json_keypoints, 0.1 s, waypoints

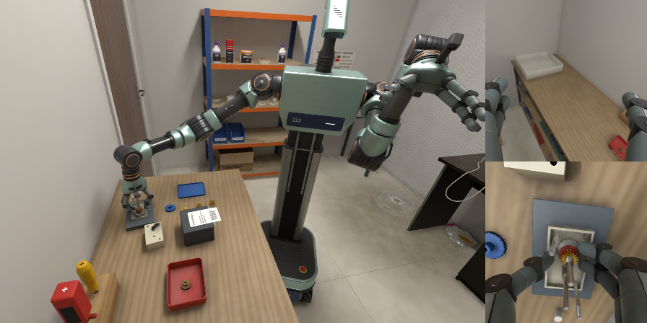R 476 -649 59, 1 0 -100, 68 -73 1, 27, tips 0 -22 146, 12 22 147, -12 21 147. L 635 117 606, 92 -24 -31, -21 -97 12, 126, tips 0 75 145, 12 -74 147, -12 -74 147. Base. Camera 1101 -140 724, -84 -14 -52, -19 98 5
{"right": {"points": [475.7, -648.4, 178.9, 460.4, -631.6, 58.7, 492.5, -665.9, 59.0], "thumb": [0.0, -22.4, 145.6], "index": [11.5, 22.0, 147.0], "middle": [-11.5, 21.4, 147.0]}, "left": {"points": [524.8, 145.6, 643.0, 619.6, 45.8, 614.8, 651.0, 187.5, 597.6], "thumb": [0.0, 75.1, 145.4], "index": [11.5, -74.1, 146.5], "middle": [-11.5, -74.1, 146.5]}, "base": [0.0, 0.0, 0.000]}

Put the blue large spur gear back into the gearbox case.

{"right": {"points": [475.9, -649.7, 213.4, 460.3, -632.1, 93.4, 492.3, -666.5, 93.4], "thumb": [0.0, -22.6, 145.7], "index": [11.5, 21.5, 146.1], "middle": [-11.5, 21.7, 146.9]}, "left": {"points": [524.6, 145.2, 643.1, 619.4, 45.4, 615.0, 650.7, 187.0, 597.7]}, "base": [-0.2, -0.3, 0.001]}
